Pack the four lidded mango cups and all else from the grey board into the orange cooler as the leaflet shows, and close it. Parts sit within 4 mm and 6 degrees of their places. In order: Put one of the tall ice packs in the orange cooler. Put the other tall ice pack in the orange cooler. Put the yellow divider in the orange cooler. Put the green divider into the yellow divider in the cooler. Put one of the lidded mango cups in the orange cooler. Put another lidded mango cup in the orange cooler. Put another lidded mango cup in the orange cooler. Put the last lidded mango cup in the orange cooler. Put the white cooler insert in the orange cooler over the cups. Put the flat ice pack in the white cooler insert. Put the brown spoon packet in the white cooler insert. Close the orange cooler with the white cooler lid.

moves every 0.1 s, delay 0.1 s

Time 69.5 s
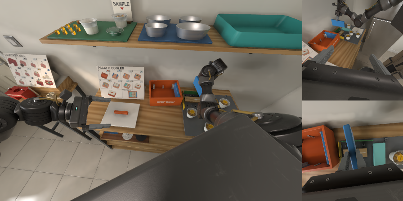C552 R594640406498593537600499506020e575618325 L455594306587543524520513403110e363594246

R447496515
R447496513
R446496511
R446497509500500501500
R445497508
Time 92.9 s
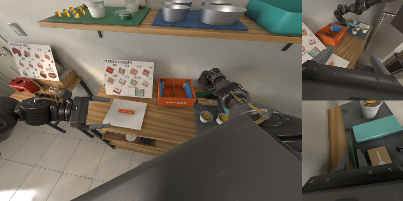C552 R639662393569571486480500402027e599595334 L455594306587543524520513403110e363594246

hold
hold
hold
hold
hold
R500494500
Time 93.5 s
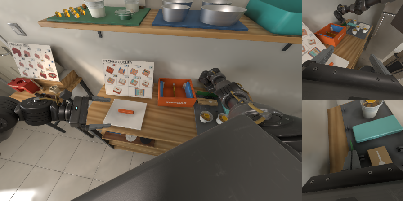C552 R639662393569571486480500402001e599595334 L455594306587543524520513403110e363594246

R500485500
R498479500500497500500
R495477502500493500500
R493479504500487500500
R489484506500482500500
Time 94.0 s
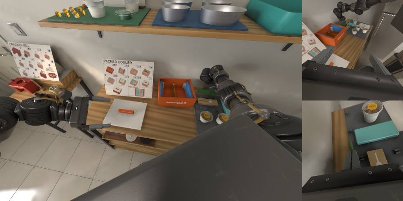C552 R637653394570571492488500401001e602596331 L454594306587543524520513403110e363594246

R486488508500478499500
R484489509499476500500e510514482
R482489509499475500500e512515479
R482489509500475500500e514511479
R481488509500475500500e517506480
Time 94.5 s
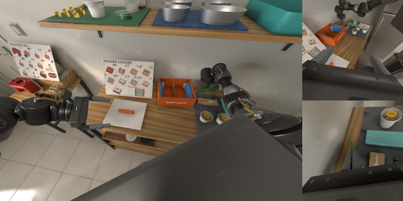C552 R629646398568571521530500405001e608603321 L455594306587543524520513403110e363594246

R481488508500475500500e520500482
R480489508500474500500e524491484
R479489508500474501500
R479489508500475501500
R478489508500474501500
